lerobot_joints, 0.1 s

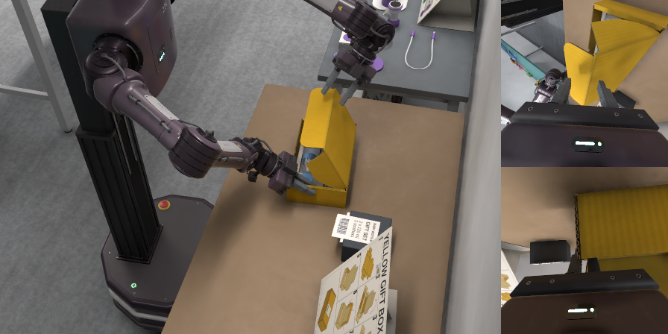R joints 82 34 -135 104 4 -61 122, 549 -135 64, 82 0 -58, 0 100 0, 9. L joints 101 2 -144 39 -46 90 67, 583 60 242, -48 -48 -73, 83 0 -55, 51. Torso joints 793. Base. Camera 702 -1285 1456, -18 64 -74, 98 21 -6
{"right_j1.pos": 81.6, "right_j2.pos": 34.4, "right_j3.pos": -134.6, "right_j4.pos": 103.8, "right_j5.pos": 4.1, "right_j6.pos": -61.4, "right_j7.pos": 121.8, "right_grip.pos": 9, "left_j1.pos": 100.8, "left_j2.pos": 2.1, "left_j3.pos": -143.7, "left_j4.pos": 38.9, "left_j5.pos": -46.2, "left_j6.pos": 89.5, "left_j7.pos": 66.8, "left_grip.pos": 46, "t1.pos": 793.4, "forward.pos": 0.0, "left.pos": 0.0, "turn_left.pos": 0.0}

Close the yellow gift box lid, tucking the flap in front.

{"right_j1.pos": 81.6, "right_j2.pos": 34.4, "right_j3.pos": -134.6, "right_j4.pos": 103.9, "right_j5.pos": 4.1, "right_j6.pos": -61.5, "right_j7.pos": 121.9, "right_grip.pos": 0, "left_j1.pos": 97.2, "left_j2.pos": -1.0, "left_j3.pos": -141.2, "left_j4.pos": 35.4, "left_j5.pos": -45.7, "left_j6.pos": 87.4, "left_j7.pos": 69.4, "left_grip.pos": 46, "t1.pos": 793.5, "forward.pos": 0.2, "left.pos": -0.1, "turn_left.pos": 0.0}
